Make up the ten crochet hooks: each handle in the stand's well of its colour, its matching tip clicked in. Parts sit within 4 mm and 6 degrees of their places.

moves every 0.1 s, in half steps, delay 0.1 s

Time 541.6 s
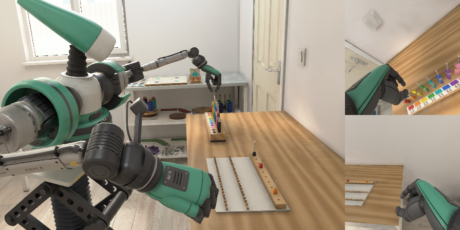C516 R507577376516580558597500474013t515527624i515567626m506544574r490541566l479539560e394554370 L548583646500600500400500502002t515466624i516442625m506457574r490459566l479461559e447551622

L500506500
L498506499m500501500
L498506499
L500508500
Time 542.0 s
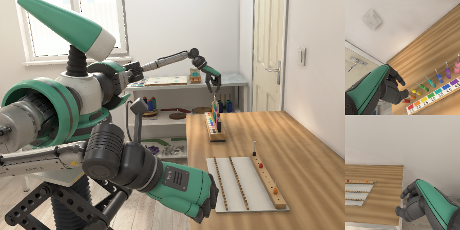C516 R507577376516580558597500474013t515527624i515567626m506544574r490541566l479539560e394554370 L548584646500600500400500502004t515467624i516440625m506456575r490459566l479461559e447551622

L500510500
L500510500
L500510500
L500512500
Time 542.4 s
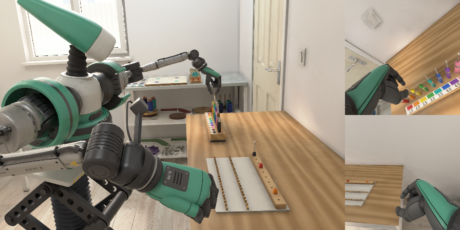C516 R507577376516580558597500474013t515527624i515567626m506544574r490541566l479539560e394554370 L548586646500600500400500502003t515467624i516440625m506457575r490459566l479461559e447551622

L500512500
L500512500
L498512499
L498512499
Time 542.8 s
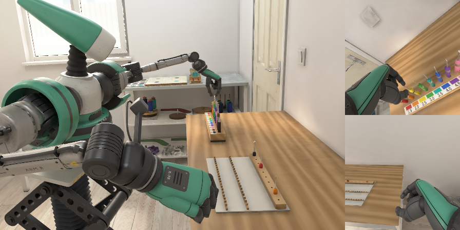C516 R507577376516580558597500474013t515527624i515567626m506544574r490541566l479539560e394554370 L548589646500600500400500502003t515467624i516440625m506457575r490459566l479461559e446551622

L499512502
L499512502
L500512500
L500510500
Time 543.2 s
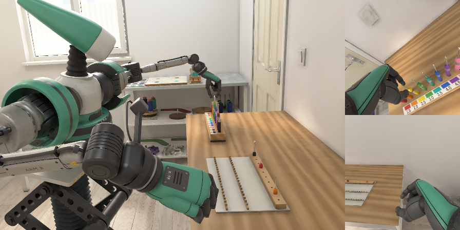C516 R507577376516580558597500474013t515527624i515567626m506544574r490541566l479539560e394554370 L548591646500600500400500502003t515467624i516440625m506457575r490459566l479461559e446551622

L500510500
L500508500
L498508499
L498508499
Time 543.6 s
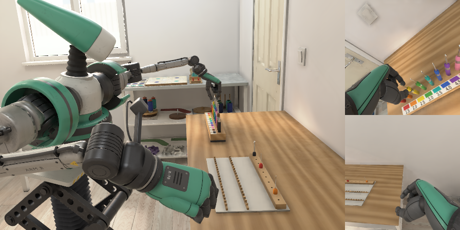C516 R507577376516580558597500474013t515527624i515567626m506544574r490541566l479539560e394554370 L548593646500600500400500502003t515467624i516440625m506457575r490459566l479461559e446552622

L500506500
L500504500
L500504500
hold
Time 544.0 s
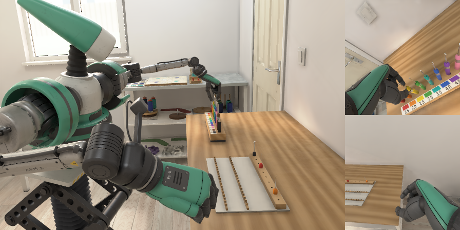C516 R507577376516580558597500474013t515527624i515567626m506544574r490541566l479539560e394554370 L548595646500600500400500502003t515467624i516440625m506457575r490459566l479461559e445552622

L500502500
hold
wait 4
Lt500495500i500504500
L501498498
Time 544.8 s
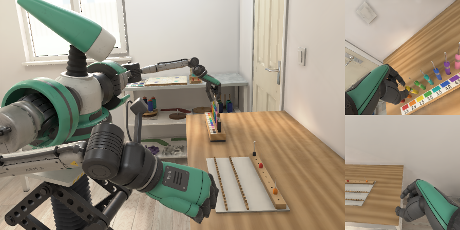C516 R507577376516580558597500474013t515527624i515567626m506544574r490541566l479539560e394554370 L548595646500600500400500502003t515467624i516440625m506457575r490459566l479461559e445552622

Lt500495500
Lt500495500i500504500
Lt500495500i500504500
Lt500495500i500504500
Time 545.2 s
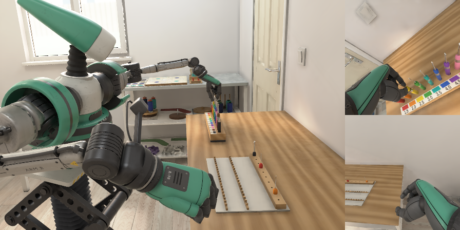C516 R507577376516580558597500474013t515527624i515567626m506544574r490541566l479539560e394554370 L548595646500600500400500502000t515462625i516444625m506457575r490459566l479461559e445552622

Lt501492497i501507497
Lt503476489i505523489m500500497r500500498l500500498
Lt505463478i508535477r500500497
Lt506460474i509538474m500500497l501500497
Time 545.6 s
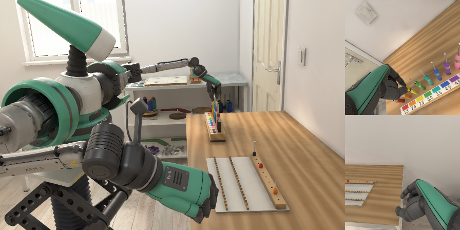C516 R507577376516580558597500474013t515527624i515567626m506544574r490541566l479539560e394554370 L548595646500600500400500502000t515458624i516447625m506457574r490459566l479461559e445552622

Lt507463476m500500497r500500497l501500497
Lt511466478i507533476m500500497r500500497
Lt511476485i503513490m500500497l500500498
Lm500500497r500500497l500500498
